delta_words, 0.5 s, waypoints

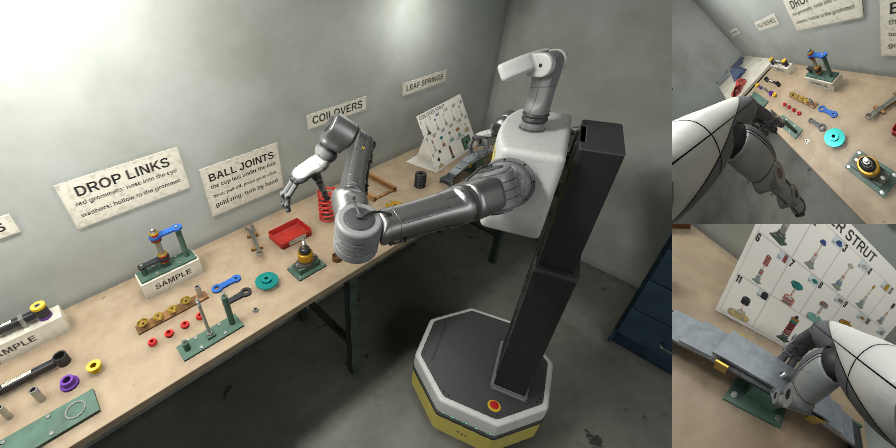R 674 905 1761, -1 100 -2, -62 1 79, 39, tips 15 29 134, 26 84 136, 7 84 135, -11 46 60. L -116 618 957, 0 100 -1, 94 0 33, 104, tips 9 10 133, 25 -112 135, 6 -113 135, -11 -113 131. Base. Camera 987, -3 60 80, 100 5 0

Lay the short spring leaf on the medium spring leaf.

R down 6 tipaway 0 open 6t500496500i500504500m500504500r500499501 L near 1 tipaway 0 B500500500
